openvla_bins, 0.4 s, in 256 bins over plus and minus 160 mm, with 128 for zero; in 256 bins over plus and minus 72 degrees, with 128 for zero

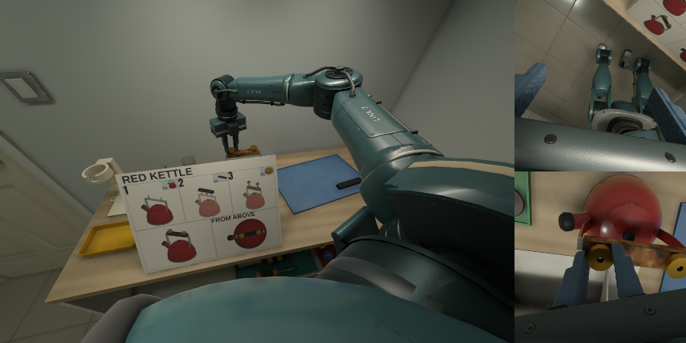R -95 -86 633, 0 73 68, 84 -36 40, 26. L -363 5 94, 0 73 68, 82 -39 41, 110. Base. Head -34 43. Camera 566, 0 -73 -68

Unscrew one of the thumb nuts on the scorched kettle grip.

128 128 128 128 131 131 95 128 128 128 128 128 128 255 128 128 128 128 128
